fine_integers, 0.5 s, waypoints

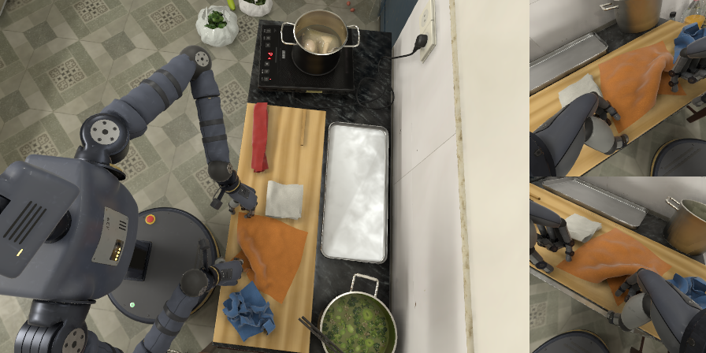R 367 9 779, -19 33 -93, 98 9 -17, 18, tips 15 24 124, 15 70 125, 6 44 74, -10 40 66, -21 39 60. L 384 163 782, -21 -29 -94, -97 14 18, 18, tips 15 -24 125, 15 -70 126, 7 -44 74, -10 -40 66, -22 -39 59. Base. Camera 484 -89 2007, -2 31 -95, 99 11 1
36714,867,77865,-18989,-20110,-1562,1753,1464,2425,12448,1496,6992,12538,645,4364,7408,-961,4030,6585,-2102,3933,5967,38410,16284,78166,18551,-20776,1074,1760,1455,-2409,12465,1477,-6962,12579,650,-4375,7401,-969,-4046,6558,-2162,-3912,5913,0,0,0

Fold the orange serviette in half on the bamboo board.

36131,-1100,77661,-19014,-20085,-1460,1838,1480,2433,12450,1406,7187,12615,639,4364,7344,-967,4057,6559,-2129,3926,5959,38530,16274,77564,18595,-20834,1027,1736,1476,-2382,12463,1462,-6946,12584,644,-4378,7340,-974,-3972,6498,-2143,-3905,5908,3,0,1
